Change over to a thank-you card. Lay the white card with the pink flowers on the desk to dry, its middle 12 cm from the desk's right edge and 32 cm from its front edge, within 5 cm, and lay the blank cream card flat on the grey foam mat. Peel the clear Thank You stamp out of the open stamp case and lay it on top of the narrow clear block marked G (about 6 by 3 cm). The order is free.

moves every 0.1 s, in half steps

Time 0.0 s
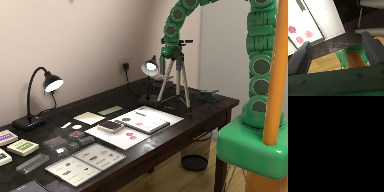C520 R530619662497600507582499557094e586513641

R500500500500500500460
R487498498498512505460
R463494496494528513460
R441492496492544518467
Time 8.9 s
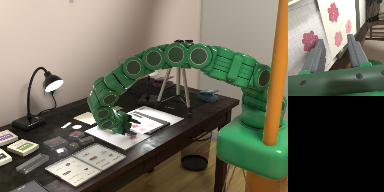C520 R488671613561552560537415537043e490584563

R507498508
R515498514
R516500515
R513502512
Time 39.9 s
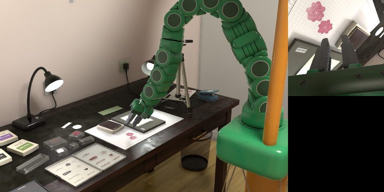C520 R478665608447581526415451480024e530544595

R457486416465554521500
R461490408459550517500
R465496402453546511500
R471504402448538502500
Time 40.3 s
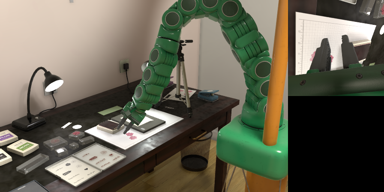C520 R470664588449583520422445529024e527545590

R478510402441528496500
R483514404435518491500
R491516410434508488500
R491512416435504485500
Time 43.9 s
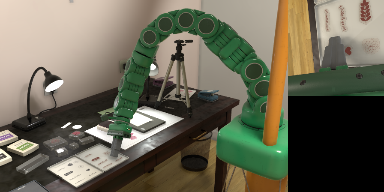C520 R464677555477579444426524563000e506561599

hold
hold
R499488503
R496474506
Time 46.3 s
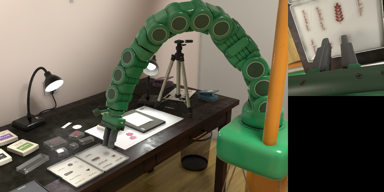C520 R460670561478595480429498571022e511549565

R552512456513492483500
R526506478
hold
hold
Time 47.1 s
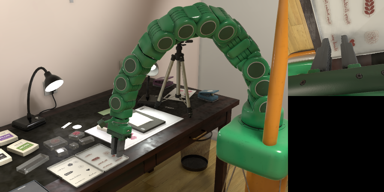C520 R467676554486598485427500568022e513553553

R502532493
R499516498
hold
hold
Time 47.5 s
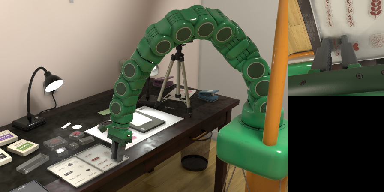C520 R467679553486598485427500568022e511555553

R500506500
R500502500500500500478
hold
hold
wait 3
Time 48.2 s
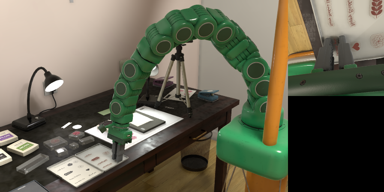C520 R467679553486598485427500568015e511555553

R500502500501500502500
R500502500503500503500
R500502500504498505500
R499500498505498507500
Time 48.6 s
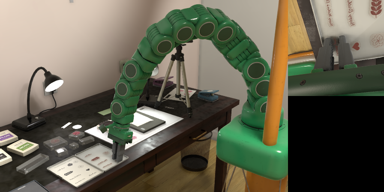C520 R467679553484598487426497568015e512555552

R499500498506500506500
R500500500506500506500
hold
hold
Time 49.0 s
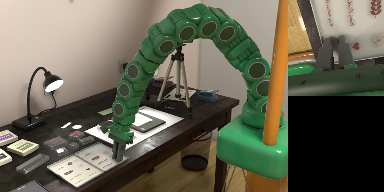C520 R467679553481598490427493567015e514554549

R498504501495500498500
R498504501491500493500
R498504501491500493500
R499504498491500493500
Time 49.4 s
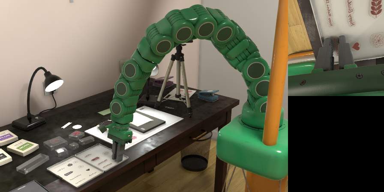C520 R467679553486598485426500568015e512555553

R499502498490500491500
R498502501490500491500
R500502500492500490500
R503502501493500492500
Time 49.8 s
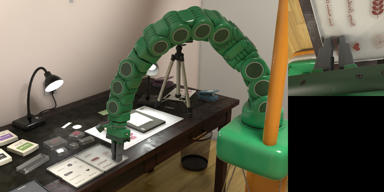C520 R467679553492598480427508567015e509556556

R501502502494500496500
hold
R500502500
hold
hold
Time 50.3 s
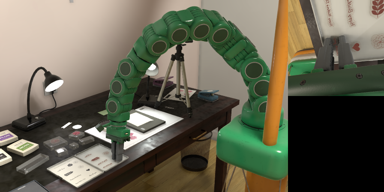C520 R467679553493597478427510567014e508556558

R499502498503500503500
R499500498507500508500
R500500500508500510500
R500500500508500510510
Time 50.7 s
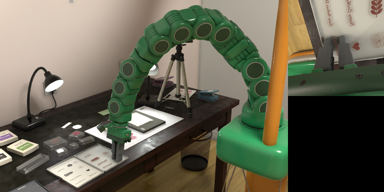C520 R467679553488598482426504568014e510555555

R500500500506500506506
R500500500
hold
R498498501
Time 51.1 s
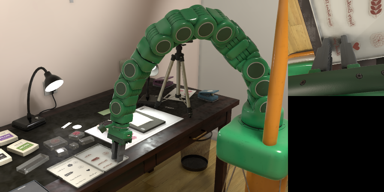C520 R467679553486598485426500568020e511555553

R495498498506500494500
R492498494512498487500
R493500492516498486500
R493502492516500486500
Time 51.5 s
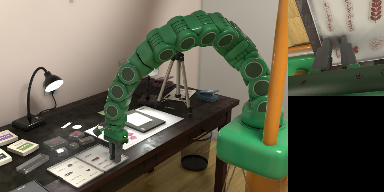C520 R466679551495600494426500567020e512559546

R496508495512500487500
R497510497510500492500
hold
hold
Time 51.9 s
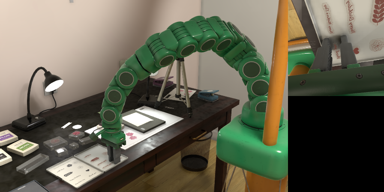C520 R465680550500600500426499567020e512563543

hold
R500504500
R500502500
R500502500499500498479
hold
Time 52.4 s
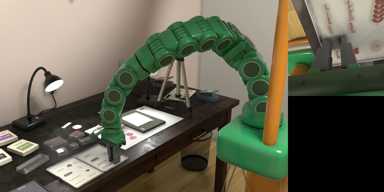C520 R465680550500600500426500567018e512563544

R502502499500500500500
hold
R503504501501500497500
R503504501506500494500
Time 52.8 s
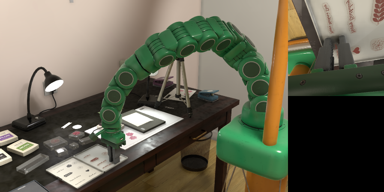C520 R465680550500600500426500567015e512563544

R503506501509500490500
R503506501511500490500
R503508501515500488500e479516501
R503508501514500486500e474516503
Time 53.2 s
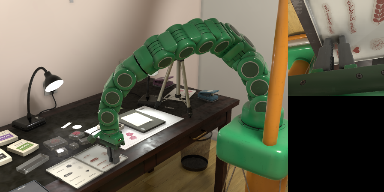C520 R465679550506600507425500567015e510565543

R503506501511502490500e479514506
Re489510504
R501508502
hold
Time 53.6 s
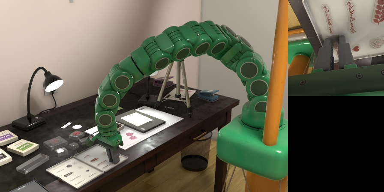C520 R465679550510599512426500567015e508566544

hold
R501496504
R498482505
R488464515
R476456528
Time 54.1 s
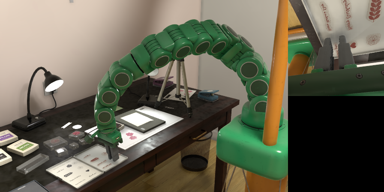C520 R464675551510599512426500567015e508563545

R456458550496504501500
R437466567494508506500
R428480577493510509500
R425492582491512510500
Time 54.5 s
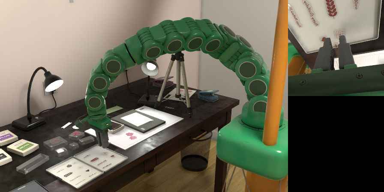C520 R451668565507599508430500571015e501560561

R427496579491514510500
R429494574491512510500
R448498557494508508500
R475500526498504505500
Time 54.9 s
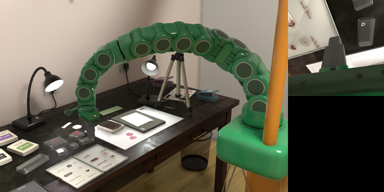C520 R437667581502600501436500577000e493563580

hold
hold
R512504492489496510522
R522508484480492520500
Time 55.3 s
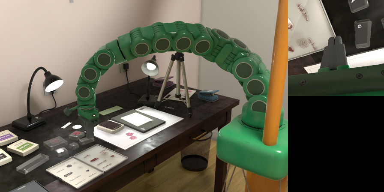C520 R437667581498600497435501576007e495562580

R524508485476492523500e541472490
R524504483475492526500e542482493
R522504486475494526500e534484500
R521502486475492526500e522482513
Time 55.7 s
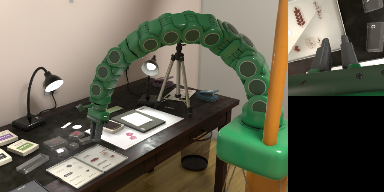C520 R442669578480596479431502572022e503557579

R523504481477490525500e515486529
R523504481477492525500e514494538
R523504481478492523500e512500545
R519502487483492519500
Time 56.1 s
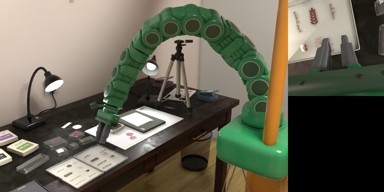C520 R448670574465586462427501568022e506555588

R510500492490496512500
hold
hold
R500498500
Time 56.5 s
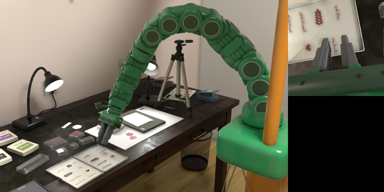C520 R450670574461582457426500567022e507555592

hold
hold
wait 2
R506516498
R511534496
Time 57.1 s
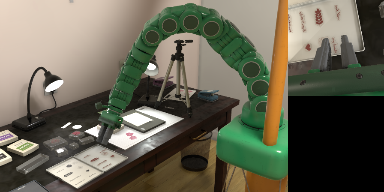C520 R450672573461582457426500567022e507556593

R509538497
R504530499
R502516499
R500504500
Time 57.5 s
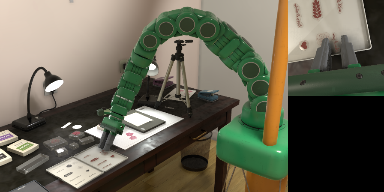C520 R451678573461582457426500567022e505561595

hold
R500502500
hold
R500500500
R500500500500500500478
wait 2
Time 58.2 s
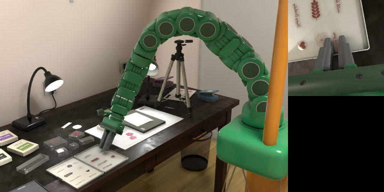C520 R451678573461582457426500567014e505561595

hold
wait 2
R500486500
R497472503
R486460514500502500500
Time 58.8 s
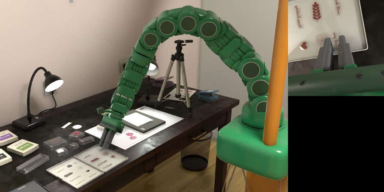C520 R451675573461582457426500567014e506559594

R473456527500506500500
R462468541500512500500
R452484549500518500500
R454494549500520500500
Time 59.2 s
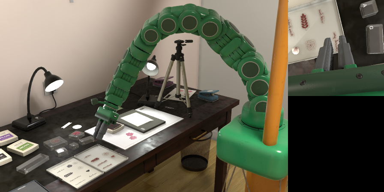C520 R443668582458582461431500573014e506555597

R462498541500518500500
R477498525
R492498507501504502500
hold
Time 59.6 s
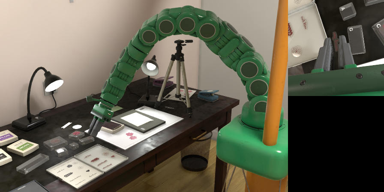C520 R437668587455582464438500578014e505556600

hold
R484504521
R470510541
R472516540500502500500
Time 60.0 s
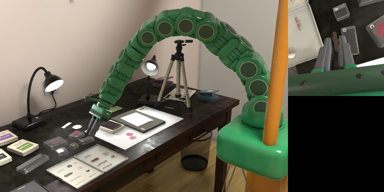C520 R434669592455582464438500578014e503559603

R477518532
R487522517
R496524506
R501516502
